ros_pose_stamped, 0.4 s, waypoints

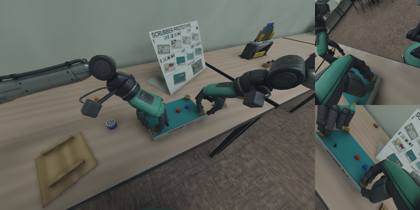R 511 -183 65, 1 0 -100, 71 70 1, 16, tips 15 31 124, 23 60 125, 6 64 125, -10 40 66, -21 39 59. L 435 16 66, 0 -1 -100, 17 99 -1, 16, tips 15 -32 125, 23 -63 125, 7 -62 125, -10 -40 66, -22 -39 59. Base. Head 0 26. Camera 242 0 370, 69 0 -72, 0 -100 0
right_pose: {position: {x: 0.5106, y: -0.1832, z: 0.0655}, orientation: {x: 0.385, y: 0.923, z: 0.003, w: 0.003}}
right_gripper: {position: 0.0158}
right_thumb: {thumb_x: 0.0146, thumb_y: 0.0312, thumb_z: 0.1242}
right_index: {index_x: 0.0234, index_y: 0.0599, index_z: 0.1246}
right_middle: {middle_x: 0.0060, middle_y: 0.0641, middle_z: 0.1249}
right_ring: {ring_x: -0.0101, ring_y: 0.0402, ring_z: 0.0664}
right_little: {little_x: -0.0214, little_y: 0.0392, little_z: 0.0595}
left_pose: {position: {x: 0.4353, y: 0.0165, z: 0.0659}, orientation: {x: -0.083, y: -0.997, z: 0.004, w: 0.001}}
left_gripper: {position: 0.0162}
left_thumb: {thumb_x: 0.0151, thumb_y: -0.0315, thumb_z: 0.1246}
left_index: {index_x: 0.0231, index_y: -0.0632, index_z: 0.1252}
left_middle: {middle_x: 0.0066, middle_y: -0.0621, middle_z: 0.1250}
left_ring: {ring_x: -0.0100, ring_y: -0.0401, ring_z: 0.0663}
left_little: {little_x: -0.0216, little_y: -0.0392, little_z: 0.0594}
base: {forward: 0.0000, left: 0.0000, turn_left: 0.000}
head: {pan: 0.000, tilt: 0.447}

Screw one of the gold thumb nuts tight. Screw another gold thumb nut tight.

right_pose: {position: {x: 0.5159, y: -0.1872, z: 0.0694}, orientation: {x: 0.146, y: 0.989, z: -0.003, w: -0.002}}
right_gripper: {position: 0.0165}
right_thumb: {thumb_x: 0.0145, thumb_y: 0.0313, thumb_z: 0.1242}
right_index: {index_x: 0.0238, index_y: 0.0629, index_z: 0.1255}
right_middle: {middle_x: 0.0062, middle_y: 0.0619, middle_z: 0.1247}
right_ring: {ring_x: -0.0102, ring_y: 0.0403, ring_z: 0.0665}
right_little: {little_x: -0.0210, little_y: 0.0385, little_z: 0.0595}
left_pose: {position: {x: 0.4287, y: 0.0175, z: 0.0700}, orientation: {x: 0.163, y: -0.987, z: -0.002, w: 0.004}}
left_gripper: {position: 0.0155}
left_thumb: {thumb_x: 0.0152, thumb_y: -0.0314, thumb_z: 0.1246}
left_index: {index_x: 0.0235, index_y: -0.0620, index_z: 0.1253}
left_middle: {middle_x: 0.0066, middle_y: -0.0625, middle_z: 0.1252}
left_ring: {ring_x: -0.0102, ring_y: -0.0403, ring_z: 0.0662}
left_little: {little_x: -0.0214, little_y: -0.0394, little_z: 0.0599}
